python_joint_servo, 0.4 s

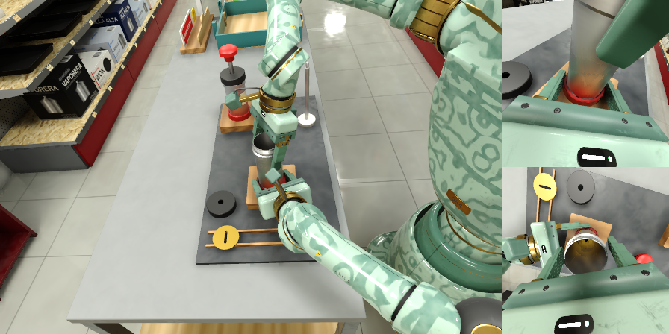R joints 122 51 -112 121 -122 87 -142, 496 -222 904, 23 -1 -97, 12 -99 4, 80. L joints 69 2 -82 70 118 -33 128, 492 -221 807, -2 -93 -37, -100 2 1, 71. Torso joints 226. Base. Camera 622 243 1383, -12 -67 -73, -94 31 -12
right.servo_j([2.137, 0.896, -1.962, 2.118, -2.129, 1.519, -2.481])
right.gripper.move(0.080)
left.servo_j([1.198, 0.038, -1.424, 1.216, 2.066, -0.575, 2.237])
left.gripper.move(0.071)
torso.move(0.226)
base.move(0.000, 0.000, 0.000)

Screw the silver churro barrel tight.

right.servo_j([2.135, 0.886, -1.959, 2.083, -2.080, 1.532, -2.525])
left.servo_j([1.200, 0.038, -1.426, 1.215, 2.066, -0.575, 2.240])
left.gripper.move(0.059)
